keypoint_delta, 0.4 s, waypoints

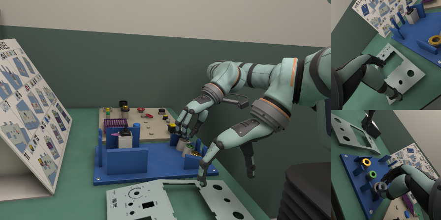R 76 250 609, -25 97 -6, -77 -24 -59, 21, tips 12 22 105, 20 54 105, 5 56 105. L 127 235 386, 1 100 0, 97 0 24, 81, tips 13 9 103, 18 -88 104, 3 -89 105. Base. Camera 294, 2 29 96, 100 -7 0

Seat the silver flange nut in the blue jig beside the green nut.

R503506499484497490507503508t501510498i499496499m500494498 L500500500t500500500i500500500m500500500
